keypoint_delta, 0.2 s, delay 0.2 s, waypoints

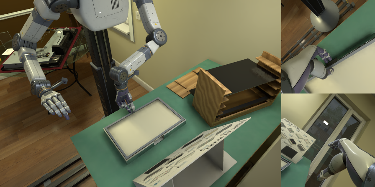R -328 536 473, 56 57 -60, 39 -82 -42, 96, tips 15 -12 123, 21 106 124, 4 106 125, -13 107 122, -28 104 102. L -81 718 654, 42 71 -57, 42 -71 -57, 24, tips 15 -27 124, 24 -66 125, 6 -66 125, -10 -40 66, -22 -39 59. Base. Camera 763, -3 68 74, 100 5 0

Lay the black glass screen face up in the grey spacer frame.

R500500500t500500500r500500500l500500500 L511476529498498501520467471t501483495i499508498m500508497r500500498l500500500 B500500500
